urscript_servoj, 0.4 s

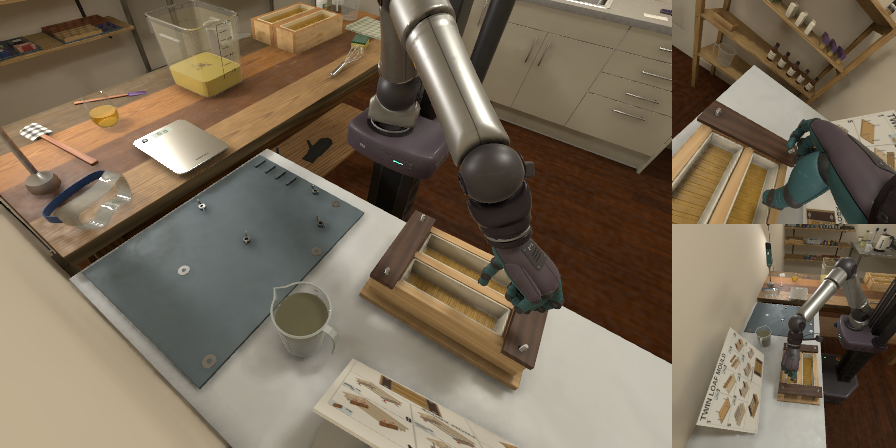R joints -17 38 34 81 10 39 -52, 449 444 154, -1 1 -100, 7 100 1, 42, tips 16 4 125, 16 78 111, 6 44 74, -10 41 66, -21 39 60. Torso joints 662. Base. Camera 848 344 625, -55 -35 -76, -59 81 5
servoj([-0.3034, 0.6585, 0.5870, 1.4160, 0.1820, 0.6799, -0.9089])
rq_move(144)
set_thumb([0.016, 0.004, 0.125])
set_index([0.016, 0.078, 0.111])
set_middle([0.006, 0.044, 0.074])
set_ring([-0.010, 0.041, 0.066])
set_little([-0.021, 0.039, 0.060])
set_torso([0.662])
set_base([0.000, 0.000, 0.0000])

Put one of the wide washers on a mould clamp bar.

servoj([-0.0371, 0.5645, 0.5958, 1.5739, 0.2700, 0.6243, -0.9783])
rq_move(182)
set_thumb([0.015, 0.016, 0.107])
set_index([0.016, 0.071, 0.108])
set_middle([0.006, 0.043, 0.074])
set_ring([-0.010, 0.041, 0.065])
set_little([-0.021, 0.039, 0.059])
set_base([0.000, 0.000, 0.0001])
